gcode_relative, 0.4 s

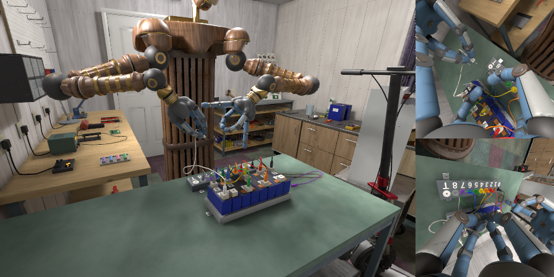R 428 -156 265, 10 61 -79, 60 59 54, 7, tips 0 -12 178, 13 1 180, 0 15 179, -13 0 179. L 440 -49 267, -11 -70 -70, -99 15 1, 24, tips 0 22 162, 147 0 157, 0 -22 162, -147 0 157. Base. Camera 1189 -501 529, -84 42 -33, 45 90 1

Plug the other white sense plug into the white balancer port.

T1 G91 G1 X5.0 Y-9.6 Z-34.9 A-16.5 B-8.5 C25.1 S0.0
T1 M100 (thumb) 0.0 3.8 -2.0
T1 M100 (index) -6.0 0.0 -5.0
T1 M100 (middle) 0.0 -6.0 -5.0
T1 M100 (ring) 6.0 0.0 -5.0
T2 G91 G1 X23.4 Y90.6 Z4.6 A5.1 B-7.7 C-8.0 S23.7
